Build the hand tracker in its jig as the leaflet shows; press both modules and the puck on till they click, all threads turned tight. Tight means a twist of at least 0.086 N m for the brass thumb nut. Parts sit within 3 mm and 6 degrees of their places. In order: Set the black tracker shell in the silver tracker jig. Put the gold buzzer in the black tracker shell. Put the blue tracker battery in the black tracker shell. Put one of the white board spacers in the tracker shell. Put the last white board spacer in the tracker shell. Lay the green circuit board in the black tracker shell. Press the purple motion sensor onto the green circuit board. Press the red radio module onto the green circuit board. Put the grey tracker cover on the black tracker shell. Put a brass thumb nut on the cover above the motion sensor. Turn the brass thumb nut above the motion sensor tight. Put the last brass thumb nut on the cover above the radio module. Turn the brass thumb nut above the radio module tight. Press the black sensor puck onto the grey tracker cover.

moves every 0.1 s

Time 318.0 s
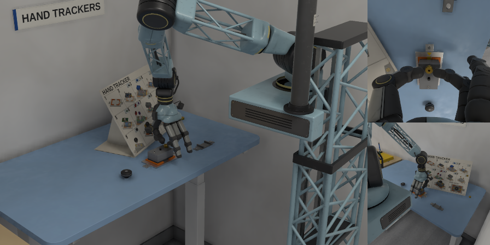C522 R480718737500600500578500437019t500477657i530601673m500520660r470601674e480567654

R501500500500460500500i500519488m500501500r500514491
R501500500500459500500i500514490r500513490e500500501
R501499501500459501500i500509493r500512490
R501500501500460500500i500506495e500499501
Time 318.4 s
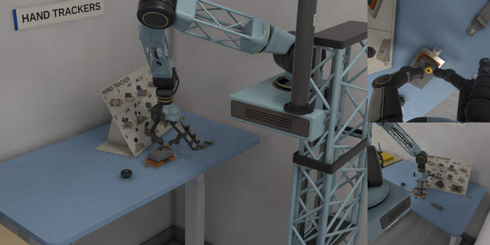C522 R480718737500600500600500493020t500477657i530621660m500520660r470618662e480566655

R501500501500460500500r500506495e500500500
R500500500500459500500
R500499500500460500500r500502499e501497502
R500499501500460500500e500499501
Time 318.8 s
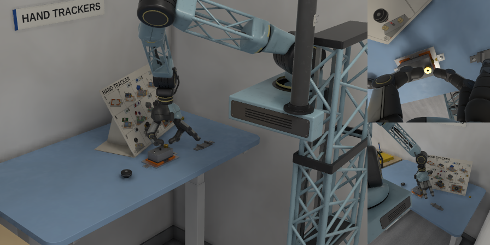C522 R481718737500600500586500551020t500477657i530624657m500521660r470625657e480566656

R500500500500459500500
R500500500500459500500e500500502
R500500500499460500500
R499500500499459500500e500499502
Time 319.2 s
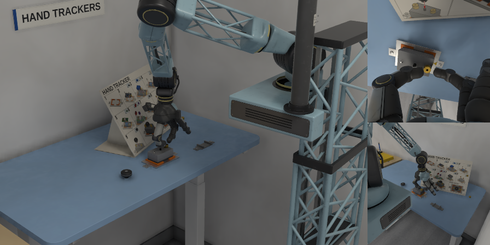C522 R480718737500600500542500591020t500477657i530624657m500521660r470625657e480565657

R499500500500458501500
R500499500500459501500e501499501
R500499500500459500500
R500501500500459500500e500500501
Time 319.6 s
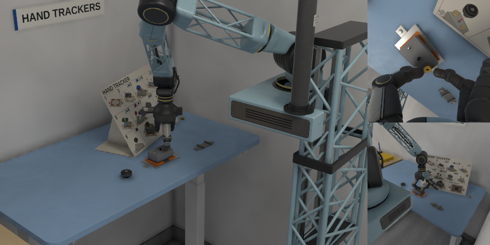C522 R480718737500600500481500598020t500477657i530624657m500521660r470625657e480564657

R500501500500465500500
R501502500500474500500
R500502500500485500500
hold
